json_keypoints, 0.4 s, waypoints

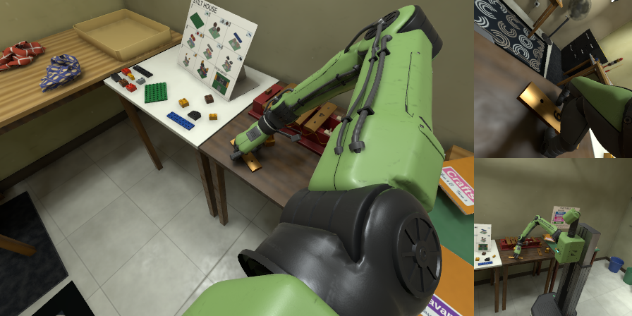R 403 -404 -2, 28 -8 -96, 28 96 0, 30, tips 16 16 107, 16 79 108, 6 43 75, -10 40 66. Base. Head -46 53. Camera 100 -53 587, 42 -43 -80, -72 -70 0
{"arm": {"points": [369.3, -394.5, 112.8, 395.8, -427.8, -2.1, 409.7, -380.0, -2.0], "thumb": [16.3, 16.2, 106.9], "index": [15.8, 78.6, 107.8], "middle": [6.1, 43.4, 74.5], "ring": [-9.8, 40.1, 66.3]}, "base": [0.0, 0.0, 0.000], "head": [-0.801, 0.921]}

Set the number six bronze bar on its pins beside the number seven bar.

{"arm": {"points": [369.3, -393.4, 107.4, 395.4, -427.2, -7.3, 409.0, -380.8, -7.7], "thumb": [16.2, 17.0, 106.7], "index": [15.9, 76.9, 107.5], "middle": [6.1, 43.5, 73.9], "ring": [-9.8, 40.2, 65.7]}, "base": [0.1, 0.0, 0.000]}
